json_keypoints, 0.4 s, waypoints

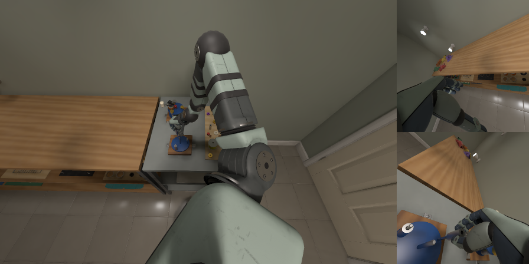R 461 -348 114, 2 -1 -100, 100 9 2, 9, tips 13 27 105, 20 49 106, 5 47 106, -8 35 50. L 511 277 422, 0 0 -100, -100 0 0, 81, tips 13 10 103, 18 -89 104, 3 -89 105, -11 -90 102. Base. Head -54 55. Camera 97 -59 733, 33 -46 -82, -81 -59 0
{"right": {"points": [458.0, -346.7, 233.5, 446.7, -348.8, 113.2, 475.2, -346.3, 113.9], "thumb": [12.9, 26.9, 104.5], "index": [20.1, 49.1, 105.6], "middle": [5.3, 47.3, 106.0], "ring": [-8.2, 34.5, 50.4]}, "left": {"points": [511.4, 277.0, 542.0, 460.8, 277.1, 422.1, 561.4, 277.1, 421.9], "thumb": [12.6, 10.3, 103.3], "index": [17.7, -89.0, 104.3], "middle": [3.4, -89.5, 105.3], "ring": [-10.6, -90.1, 102.1]}, "base": [0.0, 0.0, 0.000], "head": [-0.945, 0.961]}

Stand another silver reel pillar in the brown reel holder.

{"right": {"points": [458.4, -346.5, 221.5, 451.4, -348.1, 101.3, 471.3, -346.3, 101.7], "thumb": [12.9, 33.2, 102.8], "index": [19.0, 46.0, 104.8], "middle": [5.2, 44.6, 104.7], "ring": [-8.2, 34.6, 50.4]}, "left": {"points": [511.2, 277.0, 542.1, 460.6, 277.1, 422.2, 561.2, 277.1, 422.0]}}
